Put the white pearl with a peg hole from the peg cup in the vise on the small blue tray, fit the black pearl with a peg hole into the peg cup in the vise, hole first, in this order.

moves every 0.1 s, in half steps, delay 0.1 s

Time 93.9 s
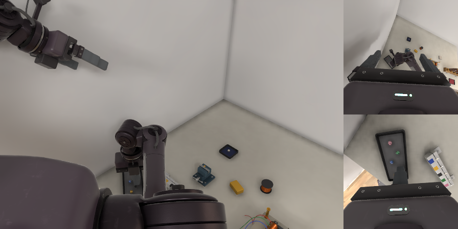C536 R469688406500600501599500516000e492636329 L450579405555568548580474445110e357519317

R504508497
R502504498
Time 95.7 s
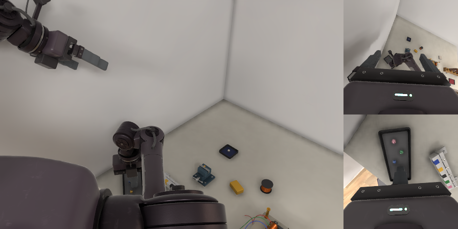C536 R466690405500600500598500517000e492635329 L450579405555568548580474445110e357519318

R490502489
R491502491
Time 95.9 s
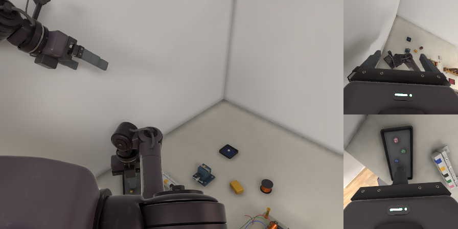C536 R465690404500600500598500517000e492636328 L450579405555568548580474445110e357519318

R495502493
hold
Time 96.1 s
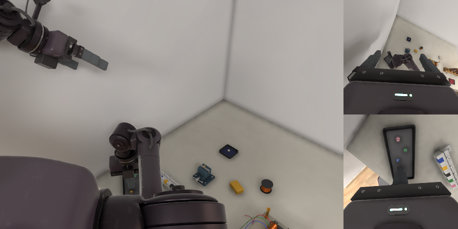C536 R464690404500600500598499517000e491636328 L450579405555568548580474445110e357519318

R501498496
R501494496
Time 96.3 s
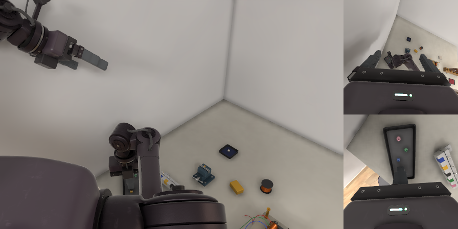C536 R464690404501600500598499517000e491636328 L450579405555568548580474445110e357519318

R502490498502500502500
R501488496508500503517
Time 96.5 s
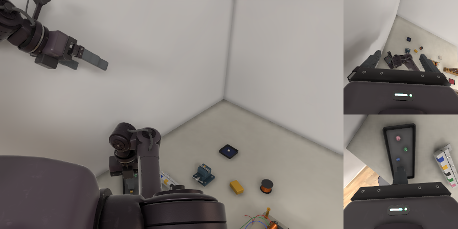C536 R464689404500600500598500517000e491636328 L450579405555568548580474445110e357519317

R505492491517500504500
R507494489527500504500e549532459
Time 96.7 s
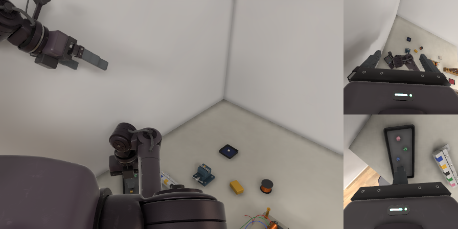C536 R464688403499600507598500517000e492638324 L450579405555568548580474445110e357519317

R509496489531502506500
R508498487531500506500
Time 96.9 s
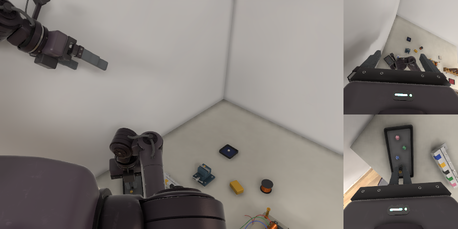C536 R465688403498599516599500517017e495641321 L450579405555568548580474445110e357520317

R506498487527498504500
R503500490519500506500
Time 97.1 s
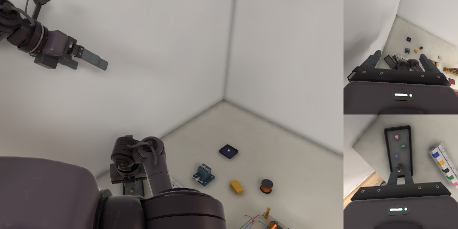C536 R466688401496596527599499517017e506643317 L450578405555568548580474445110e357520317

R501500494510500503500
hold
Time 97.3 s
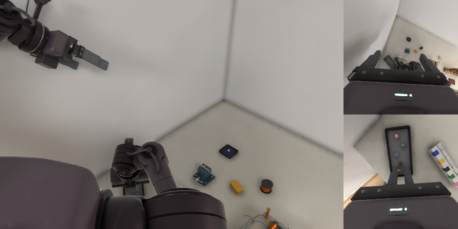C536 R466688400494594533599500517017e515644315 L450578405555568548580474445110e357520317

hold
hold
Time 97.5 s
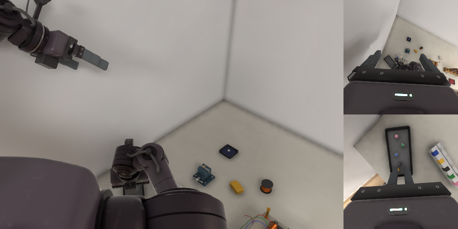C536 R466688400495594534598500517017e517643314 L450579405555568548580474445110e357520317

R499500504
R497502510
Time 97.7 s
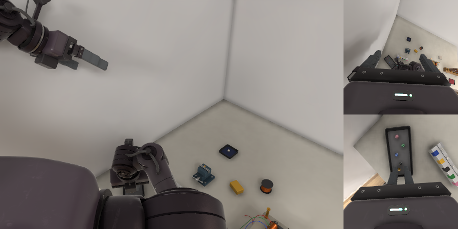C536 R466688401494594533598500517017e517643314 L450579405555568548580474445110e357520317

R496502519
R497504521500500502500
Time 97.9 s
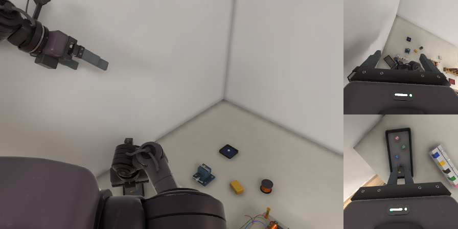C536 R465688402494594533598500517017e517643316 L450579405555568548580474445110e357520317

R498506516
R497508510
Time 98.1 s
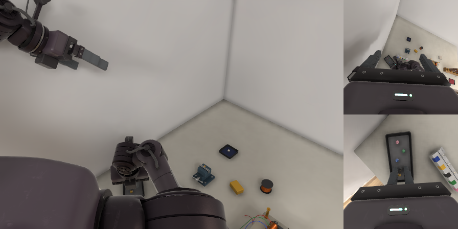C536 R465689405494594533599500517017e517642319 L450579405555568548580474445110e357520317

R499508504
R500506502
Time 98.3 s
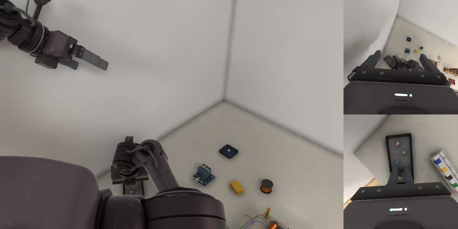C536 R465690406494594533599500517017e517641319 L450579405555568548580474445110e357520317

R500504498
hold
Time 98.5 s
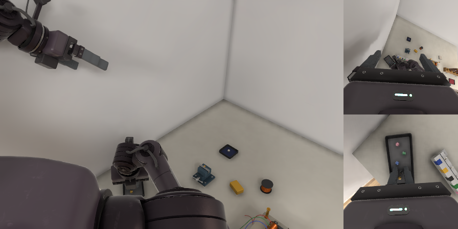C536 R465691406494594533598500517017e518641320 L450579405555568548580474445110e357520317

hold
R502498498500500500483
hold
R500498498
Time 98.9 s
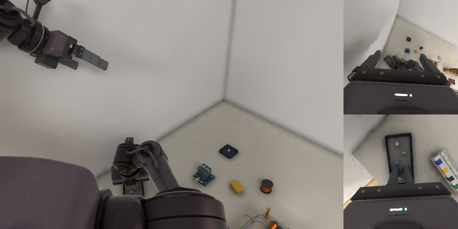C536 R465691406494594533598500517017e518641320 L450579405555568548580474445110e357520317

hold
hold
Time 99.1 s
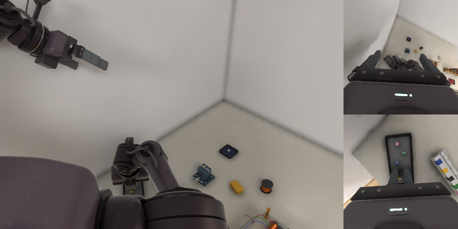C536 R465691406494594533598500517009e518641320 L450579405555568548580474445110e357520317

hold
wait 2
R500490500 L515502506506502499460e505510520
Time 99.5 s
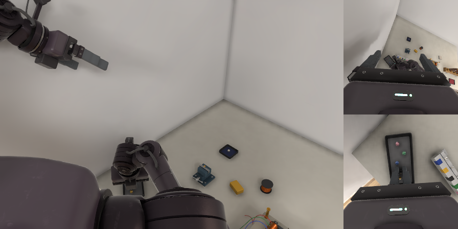C536 R465691406494594533598500517009e518641320 L450579405555568548580474445110e357520317

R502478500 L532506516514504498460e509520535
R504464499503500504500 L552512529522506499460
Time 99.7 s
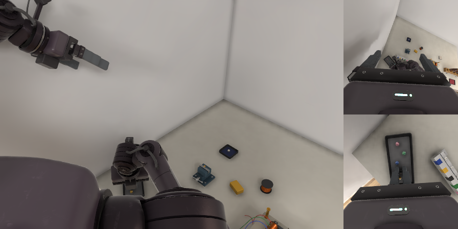C536 R465690406494594533598500517009e518641320 L451579406556567549579475444110e358520319

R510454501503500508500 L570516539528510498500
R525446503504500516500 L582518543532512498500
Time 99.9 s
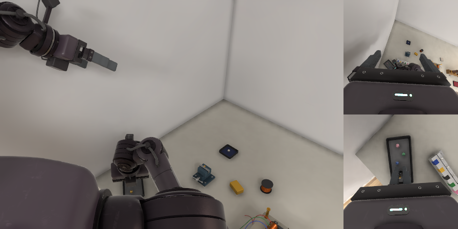C536 R465687406493594534598501517009e516641319 L456580409557563553578479441110e360522323

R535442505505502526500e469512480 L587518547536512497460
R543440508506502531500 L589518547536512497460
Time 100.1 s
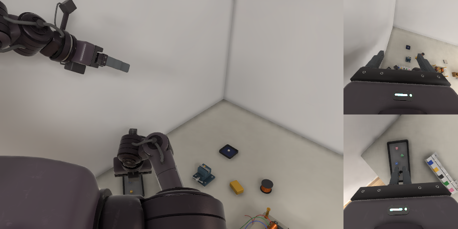C536 R468681407487593536598507517010e514643317 L465583415560556557575486435086e366524329

R546440510508502533500e492500501 L587516545536512495460e570534553
R546440510508502533500e560486512 L582516543536510495465
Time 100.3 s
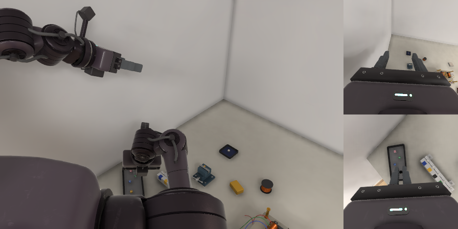C536 R472674408477589538597518517009e510644315 L475585420563548561572495430057e373527335

R545442508508500531500e594478512 L578516542534510496500
R547440506508500533500e583478503 L582516541534512497500e565564548
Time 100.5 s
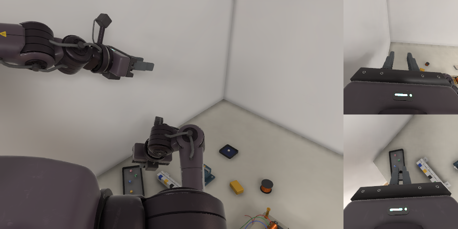C536 R477668409466584542594530517009e516643315 L484587425566538564569503427028e381531340

R547438508509502535500e568482495 L582516543536512497500e565582548
R547436508509500535500e563480492 L578516542536512495500e566590542
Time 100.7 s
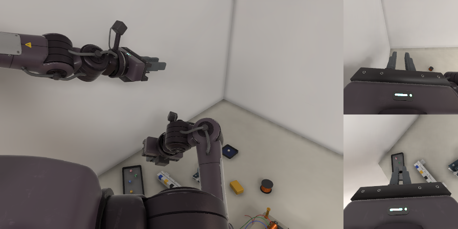C536 R483661410456578544590540518009e525641315 L494589430569530565565512425022e388537345

R548438510509500535500e561476490 L574514539534510496500e561598534
R546438510509502537500e559476486 L559512531526508499500e550592526
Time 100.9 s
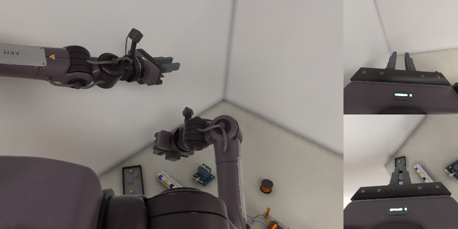C536 R489654411446570547584552519009e533639314 L503591436573520565562521424022e395546349

R545436508509502537500e554476485 L539508519520506497500e538574513
R547436508511502535500e551474487 L517500508e523544507
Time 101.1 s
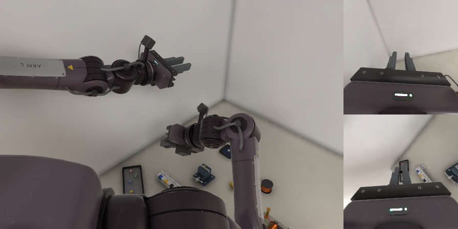C536 R494648413437560549576562520009e539636312 L511593440575514565560528425022e400556352

R547436508511502535500e547472488 L502498500504502499500
R545436508511500535500e543472490
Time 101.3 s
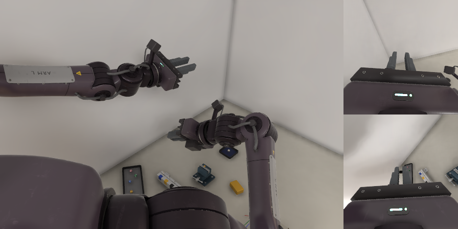C536 R500641414430549552567571522009e545634310 L514594441576510564559531426022e402560353

R545438508509500535500e539472493
R547438508509502537500e533474494 L498498498
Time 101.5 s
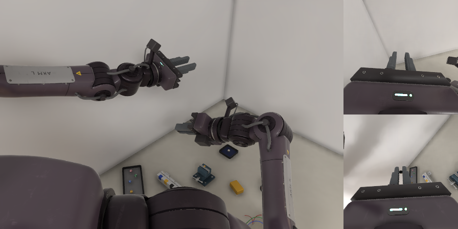C536 R505634415425537554557579525009e550630308 L513593441576510564559532425022e402560353

R547436508511502537500e524480497
R547438508511502535500
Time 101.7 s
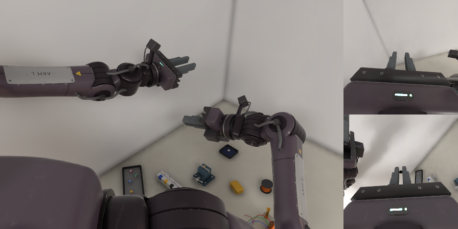C536 R512625417420521556542586528009e555627306 L513594441576510564559531425022e402561353

R545438508509502535500
R543436508509502535500e502490516
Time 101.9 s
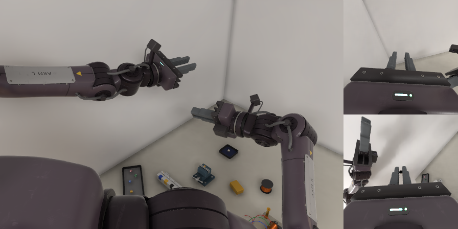C536 R518619418418508557531590531009e555627307 L514594441576510564559531425022e402561353

R539436507509502535500e506488513
R527432504509502535500e492502515
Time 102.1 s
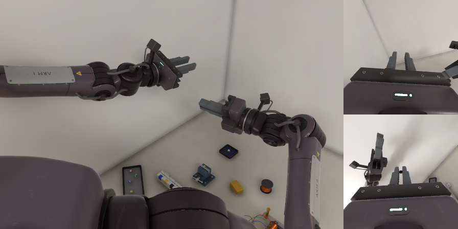C536 R521613419418498557521592533009e555626308 L513593441576510564559531425022e402561353

R508426503511502535500
R486418500511502535500
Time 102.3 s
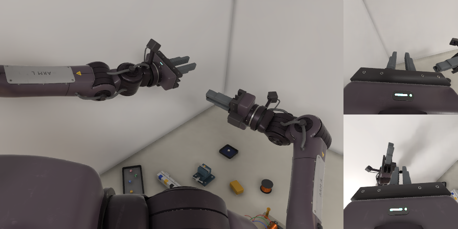C536 R525606420420486558509593536009e555626309 L513594441576510564559531425022e402561353

R471412498509502535500
R465414497508502533500
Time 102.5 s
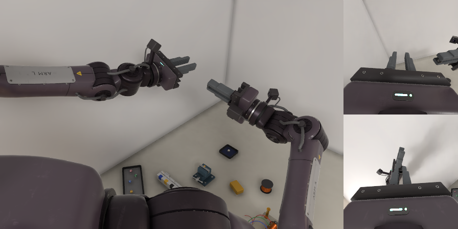C536 R524597420423473557497592539009e550630310 L514594441576510564559531425022e402561353

R465418495510500531500
R471434496508500527500
